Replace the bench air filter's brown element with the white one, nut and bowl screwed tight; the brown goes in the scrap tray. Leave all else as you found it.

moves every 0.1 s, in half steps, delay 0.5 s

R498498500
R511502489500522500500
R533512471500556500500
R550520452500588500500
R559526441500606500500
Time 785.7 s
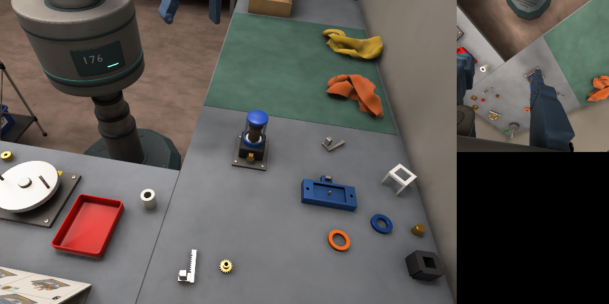C550 R495569395500600500586500550090e427461448

R558528437500614498500
R552530438498618498500
R541532441498618500500
R535536447498618500500
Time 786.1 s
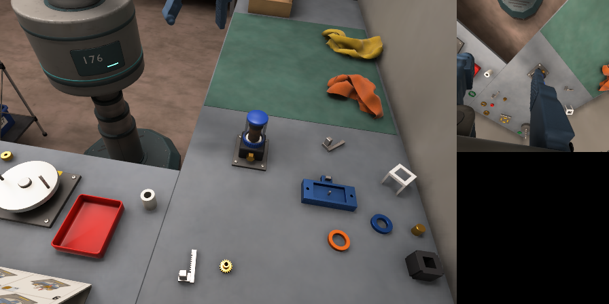C550 R501571390499600500598500518090e433466443

R526544452498618498500
R518550459498618498500
R509554471498614500500
R499556484498608500500
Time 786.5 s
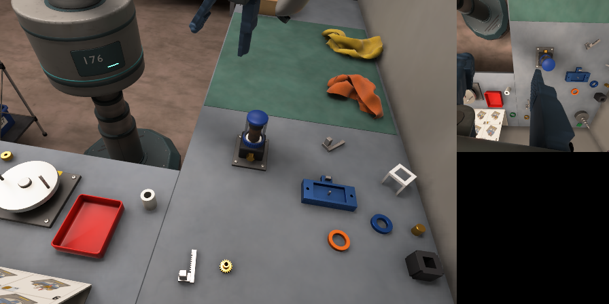C550 R512578377499600501580501440090e444477433

R493550493498592500500
R488540501498570500500
R490524501498544500500
hold
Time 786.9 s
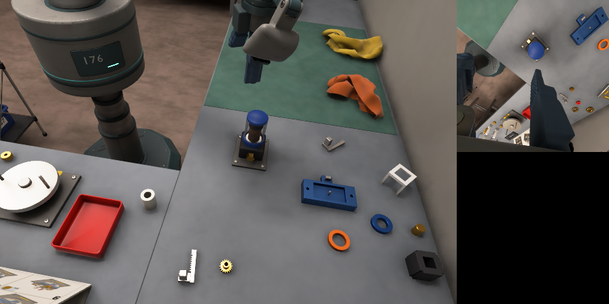C550 R516588368500600501510501400090e450486426

R496498502500504498500
hold
hold
R498498500
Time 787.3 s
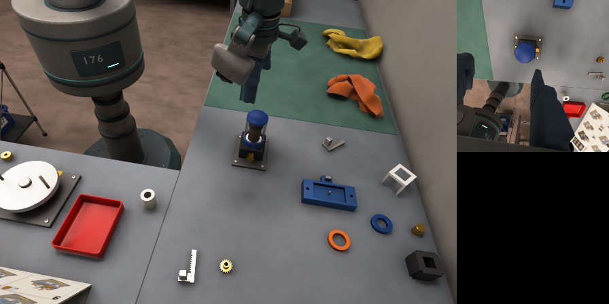C550 R515598367500600500459500409090e451489424

hold
hold
hold
hold
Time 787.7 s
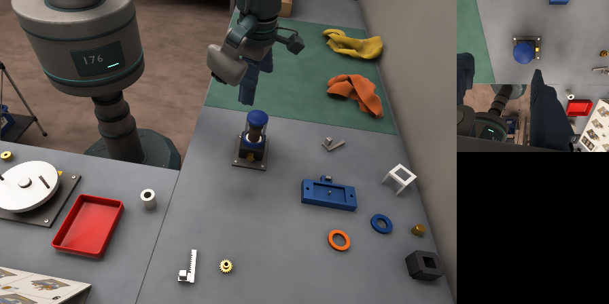C550 R515598368500600500457500410090e451489424

R496496502
R494494501
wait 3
R506518497500498500476
R517542493
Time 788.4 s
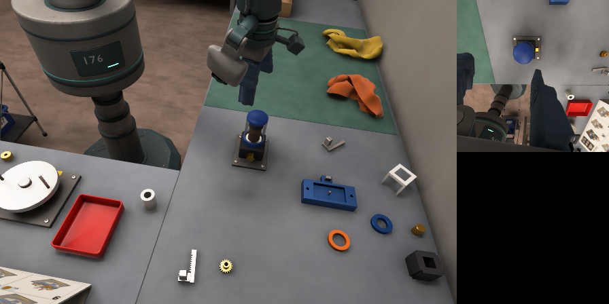C550 R515598368500600500457500410090e451489424

R523568490500498502500
R523578490500498500500
R513576493
R504562498
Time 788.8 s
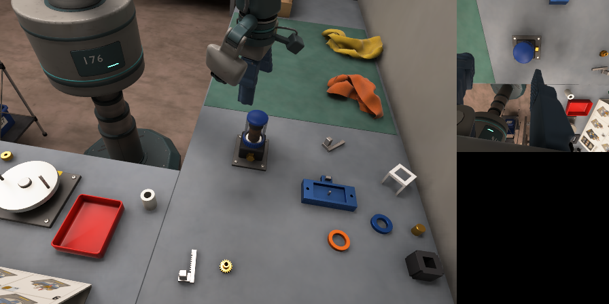C550 R515598367500600500458500409090e451489423

R499542506
R501526512
R501510510
hold
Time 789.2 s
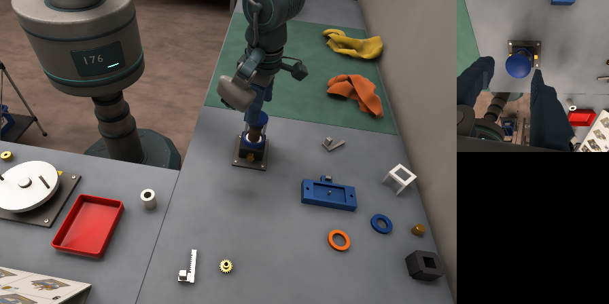C550 R520614365499600501459500409066e458500419

hold
R496496500500500500476
hold
hold
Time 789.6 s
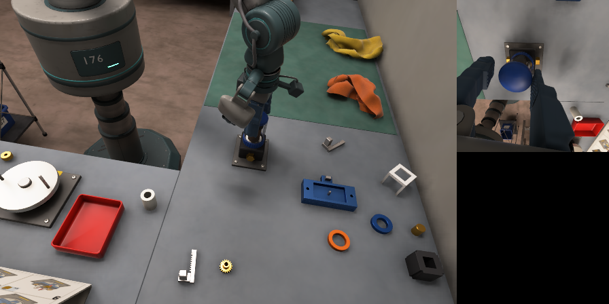C550 R520621367500600500459500409066e460504419

hold
hold
hold
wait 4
R508496497500450500500
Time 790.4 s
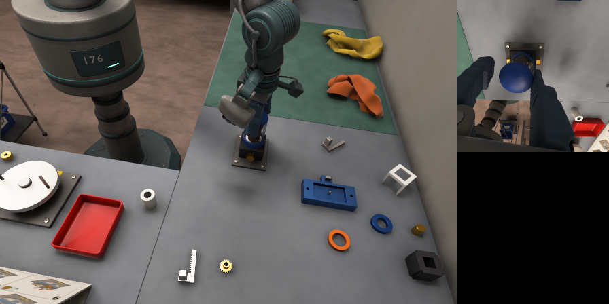C550 R520621366500600500459500409056e460504419

R518496496500402500500
R524496500500374498500
R526496506500374498500
R523496514500376498500
R521496518500376498500
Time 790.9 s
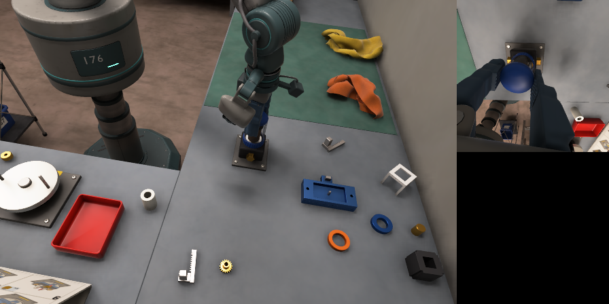C550 R521621367500600500460500408050e460504418

R516496524502376498500
R510496527502376498500
R503496530502376498500
R497496532502376500500
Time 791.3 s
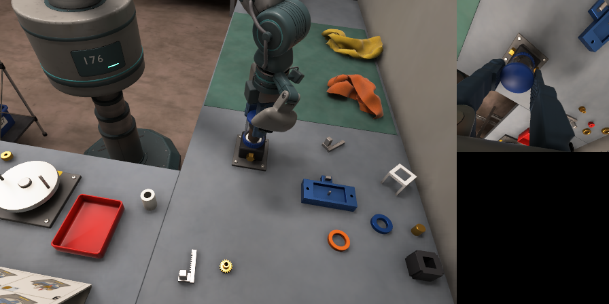C550 R526621366499600500544500410050e463507419

R491496531502376500500
R485496529502376500500
R480496526502376500500
R476496522502386502500
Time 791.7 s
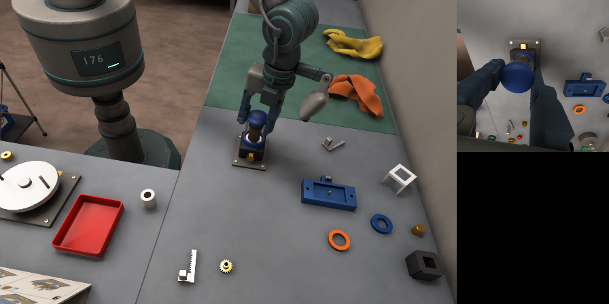C550 R529621370500600499597500477050e464507422

R481496514502426502500
hold
R494496503502496502500
hold
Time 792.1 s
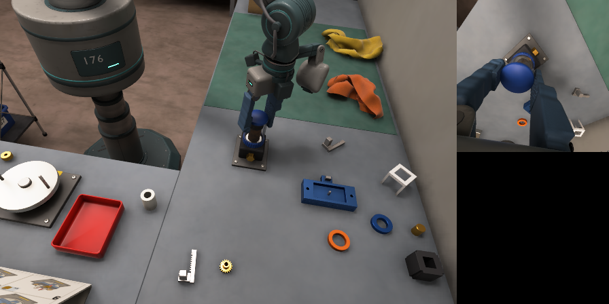C550 R529620376500600499579500561050e463503424

hold
R495496506502502500510
R497496508502510500509
R506496503502550500500
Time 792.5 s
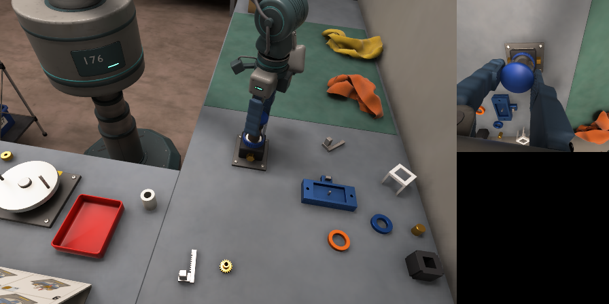C550 R527620377501600499545500589050e463501425

R514496495502596500500
R518498479500622500500
R514500473500626500500
R507498470500624500500
R499498470500624500500
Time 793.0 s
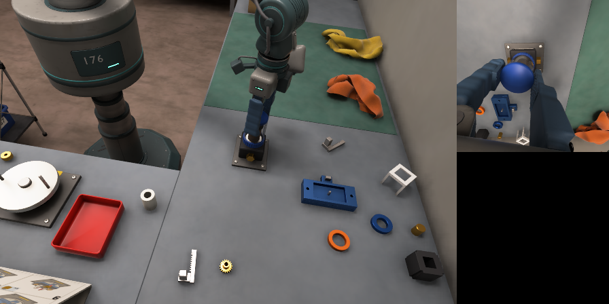C550 R527620378500600500549500587055e463502425

R491496471500624500500
R486498473498626500500
R480496476498624500500
R476496480498624500500
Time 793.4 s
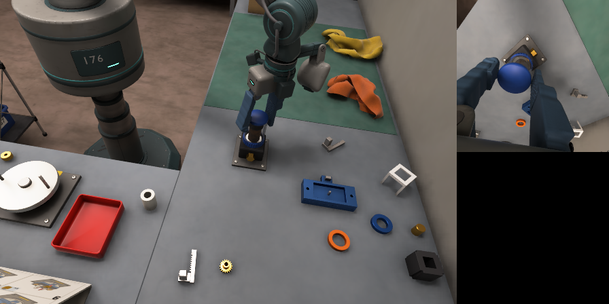C550 R531620374500600500598500522059e465507422

R471496485498624500500
R469496491500624500500
R468498501500624500500
R469496507500616500500
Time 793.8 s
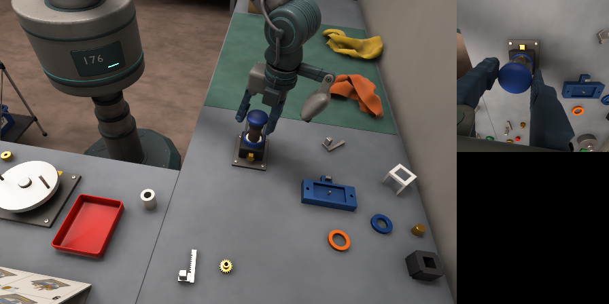C550 R529621368499600500579501438059e463509419

R481496508498576500500
hold
R498498502500504500500
hold
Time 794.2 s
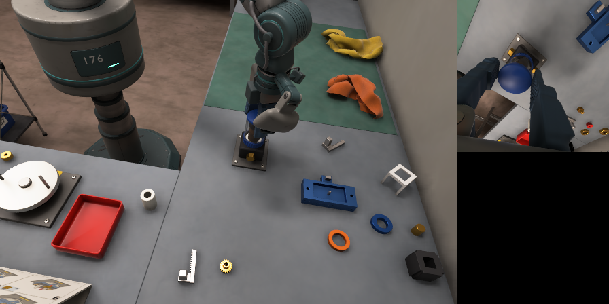C550 R524620365500600500503500400059e461506418

R496496500500500500483
hold
hold
hold
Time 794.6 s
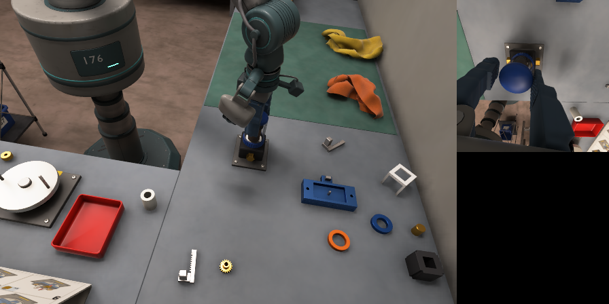C550 R521620366500600500459500409059e460503419

hold
hold
R498498498500492500500
R508498499500450500500
